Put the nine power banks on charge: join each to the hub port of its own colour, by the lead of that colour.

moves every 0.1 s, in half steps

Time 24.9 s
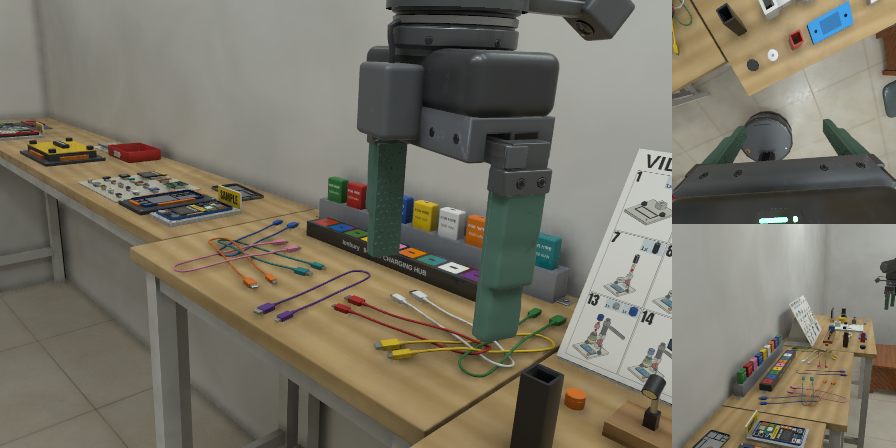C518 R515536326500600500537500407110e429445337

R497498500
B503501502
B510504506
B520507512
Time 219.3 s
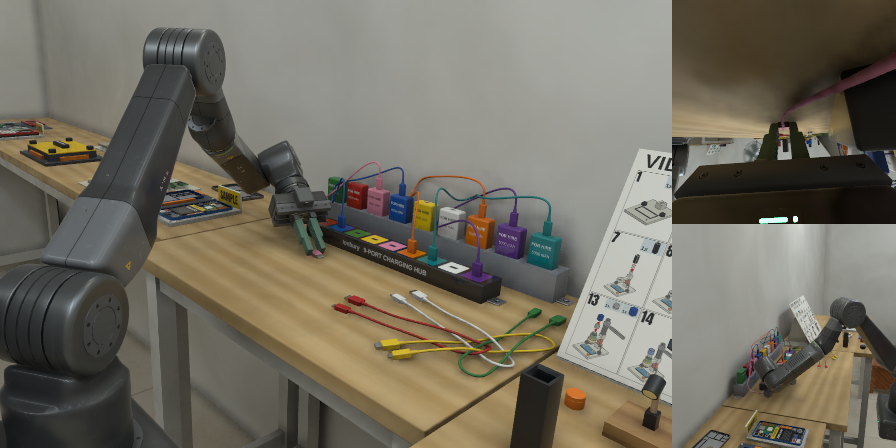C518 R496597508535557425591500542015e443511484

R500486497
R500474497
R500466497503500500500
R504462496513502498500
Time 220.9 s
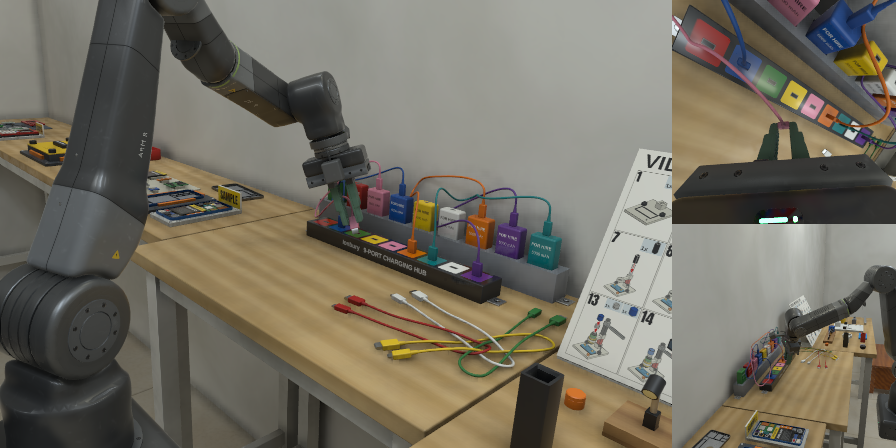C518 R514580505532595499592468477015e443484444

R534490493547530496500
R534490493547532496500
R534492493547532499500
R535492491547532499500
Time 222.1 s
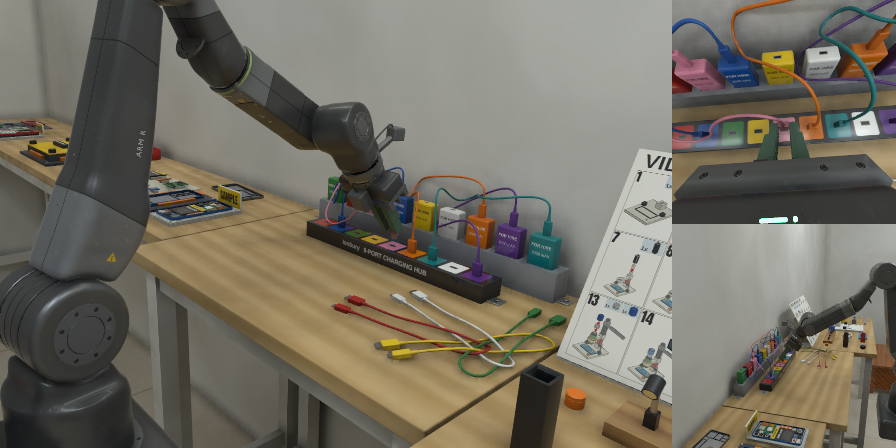C518 R531582503542582539567500426015e446481434

R499502499
hold
hold
R499506499
R499514499
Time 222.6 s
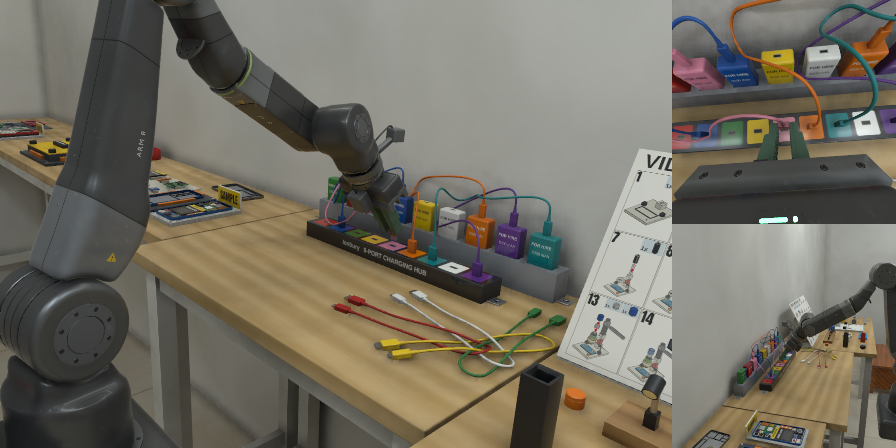C518 R531583503542582539567500426015e447481434

R499516499
R499512499
R499510499
R499512499
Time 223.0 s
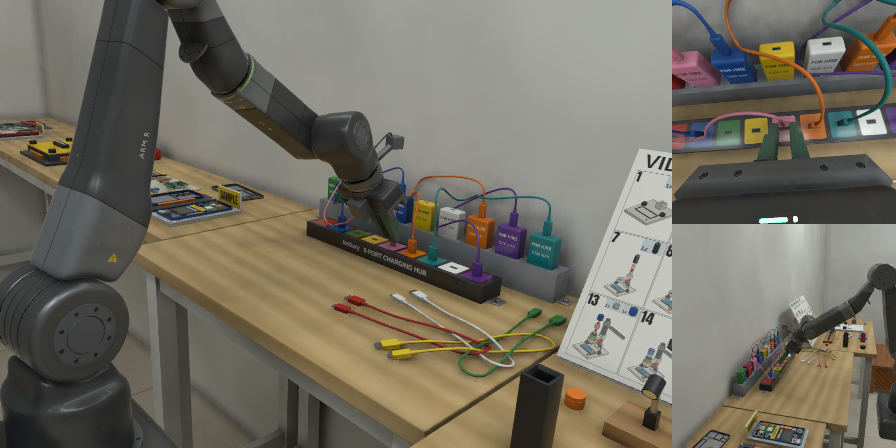C518 R531586503543582539567500426015e448482436

R499514499
R500516497
R500520497
R500524497
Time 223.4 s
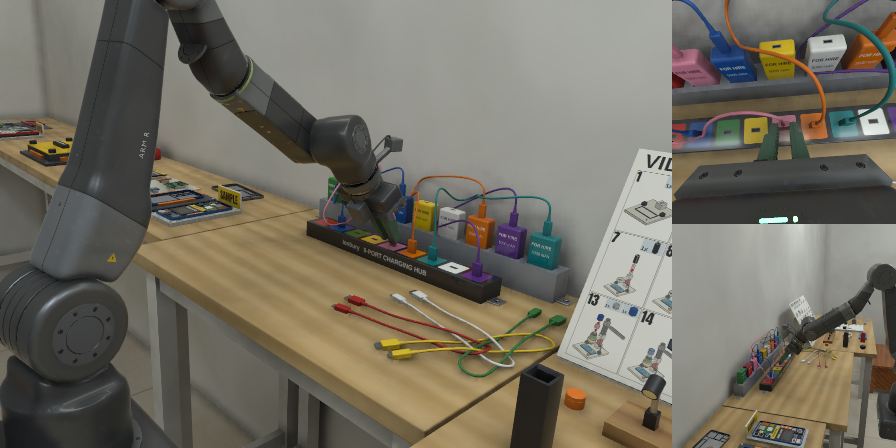C518 R531587503543581540567500426015e448482436

R499526499
R499526499
R499528499
R500530497
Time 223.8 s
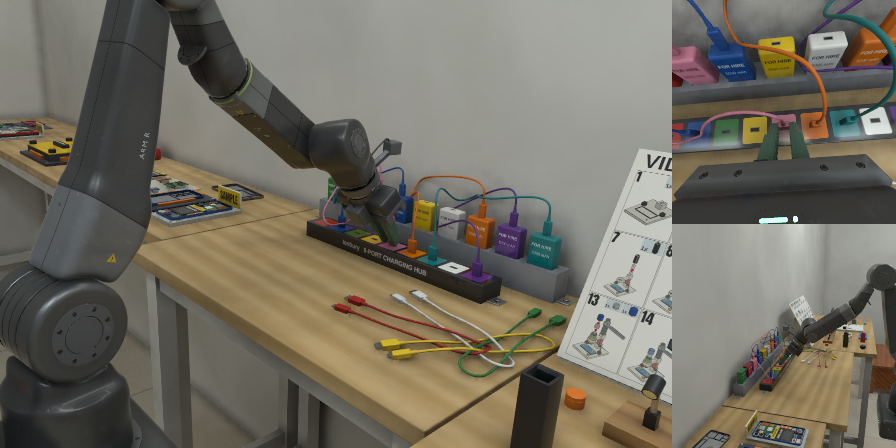C518 R531588503544580541567500426015e449482437

hold
hold
R499518499
R499506499
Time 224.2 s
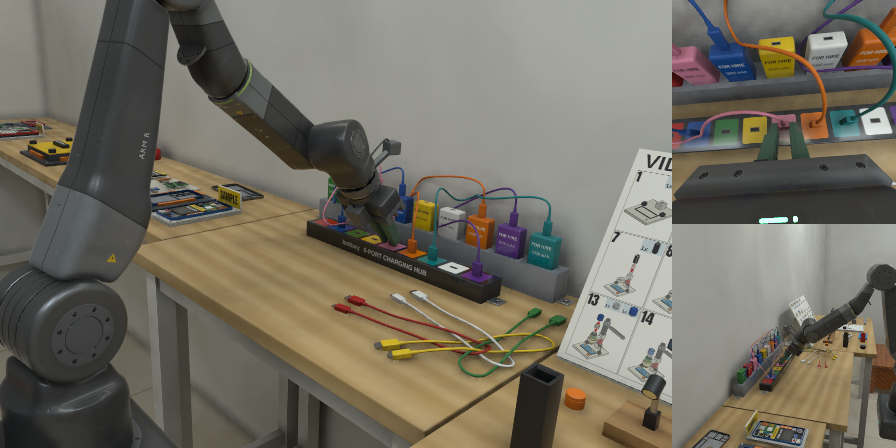C518 R531588503544580541567500426015e449482436

R499504499
hold
hold
R499498499500500500500
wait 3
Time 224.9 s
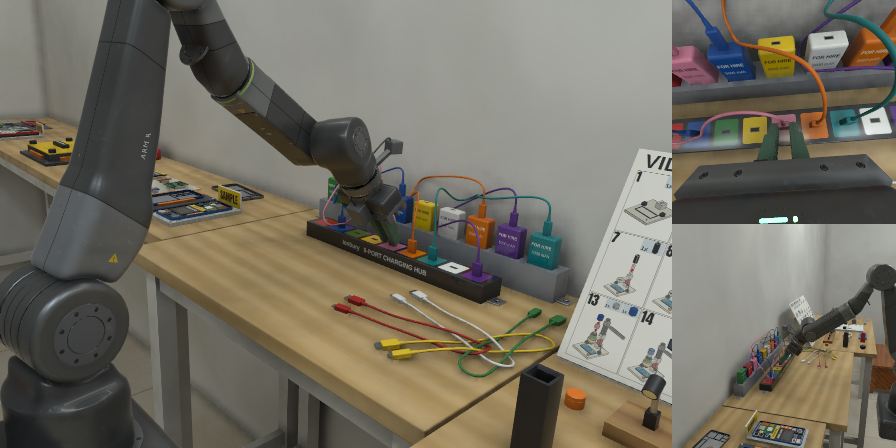C518 R531588503543581539567500426015e448482436

R499498499500500500511
hold
hold
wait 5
R497498497
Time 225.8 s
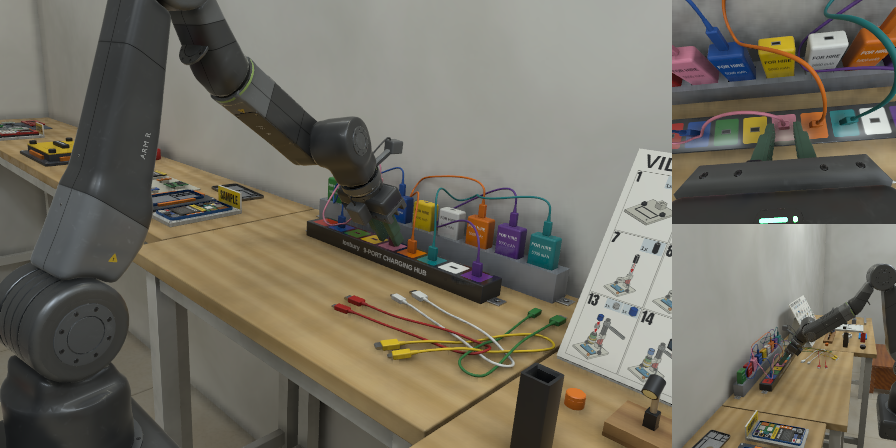C518 R531588503543581539567500426026e448482436

R493492493499500501500
R488482486
R482466481
R475452477
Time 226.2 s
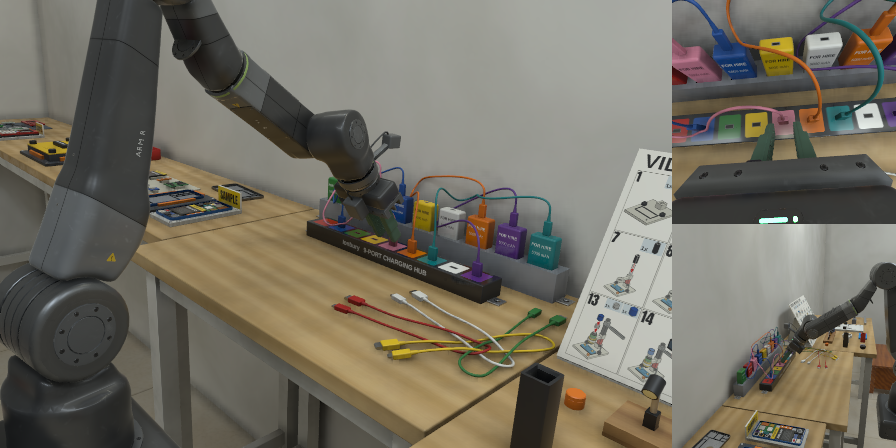C518 R528584501542582539567500426026e445480433

R469442472
R472442459499502501500
R488454430497508503500
R506472403495518506500
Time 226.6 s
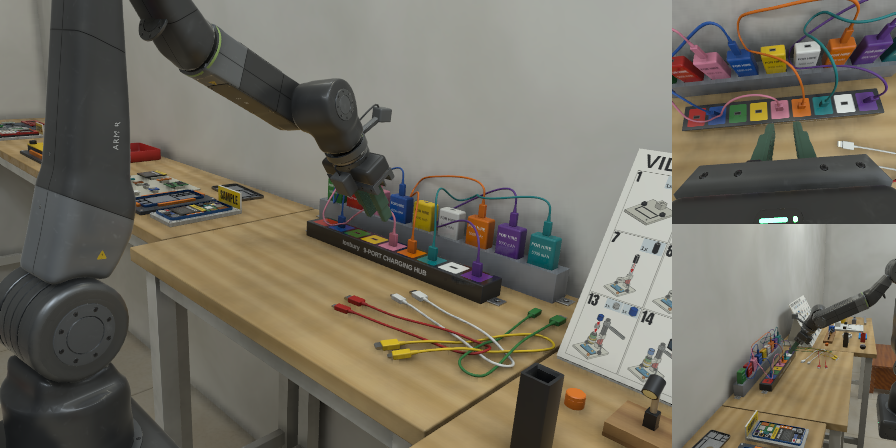C518 R523572491543582537565500424026e436476421

R522490383489524512500
R533504374487528518500
R539512371487532520500
R540516372487534520500
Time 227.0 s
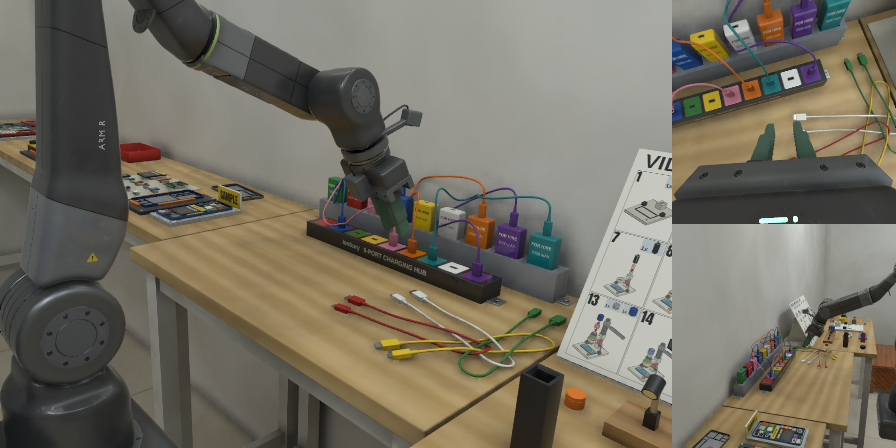C518 R530572465539590522549501413026e435476415

R540520372487534523500
R542522373489534525500
R540524375490534526500
R539528376493534526500
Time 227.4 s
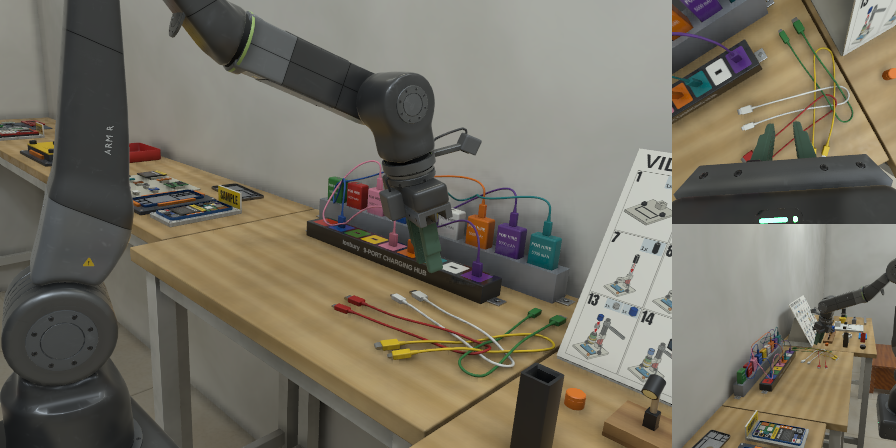C518 R538577438525597507526500404026e444477415

R540530378493532526500
R538532383496530526500
R533534398497526524500
R527534419498522520500
